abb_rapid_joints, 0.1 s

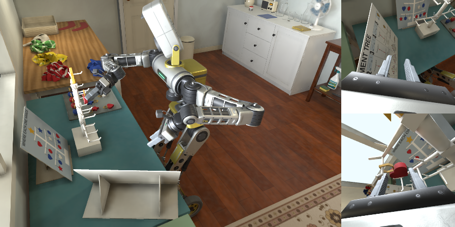R joints 81 31 -76 123 24 -75 -59, 508 -5 359, 87 35 -35, -1 -70 -71, 57. L joints 89 120 -76 133 -65 58 154, 320 364 317, 59 -37 -72, -58 -81 -5, 36. Torso joints 376. Base. Camera 612 1111 1026, -37 -73 -58, -90 43 2
T_ROB_R: MoveAbsJ [81.4,31.1,-76.3,123.2,23.9,-75.3,-59.4], vmax, fine, tool0;
T_ROB_R: g_MoveTo 56.6;
T_ROB_L: MoveAbsJ [89.1,120.1,-75.9,132.9,-65.1,57.7,153.7], vmax, fine, tool0;
T_ROB_L: g_MoveTo 35.9;
Set_torso [376.3];
Set_base [0.0,0.0,0.0];

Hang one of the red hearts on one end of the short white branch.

T_ROB_R: MoveAbsJ [81.4,31.2,-76.3,123.4,23.9,-75.4,-59.4], vmax, fine, tool0;
T_ROB_R: g_MoveTo 56.4;
